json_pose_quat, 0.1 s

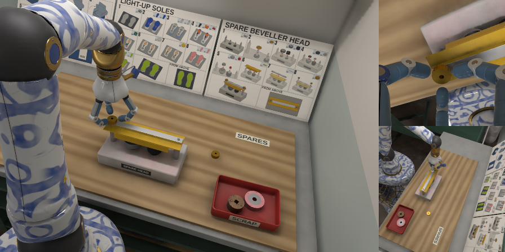R 426 60 142, 0 1 -100, -79 -62 0, 34, tips 0 -25 133, 22 12 132, -21 13 133. Base. Camera -146 -237 721, 73 10 -67, 25 -96 13
{"arm": {"position": [0.426, 0.060, 0.142], "rotation": [0.003, -0.899, 0.438, 0.001], "gripper": 0.034, "thumb": [0.000, -0.025, 0.133], "index": [0.022, 0.012, 0.132], "middle": [-0.021, 0.013, 0.133]}, "base": [0.000, 0.000, 0.000]}

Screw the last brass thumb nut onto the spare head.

{"arm": {"position": [0.428, 0.052, 0.156], "rotation": [0.002, -0.903, 0.431, 0.001], "gripper": 0.039, "thumb": [0.000, -0.028, 0.133], "index": [0.024, 0.014, 0.132], "middle": [-0.024, 0.014, 0.132]}}
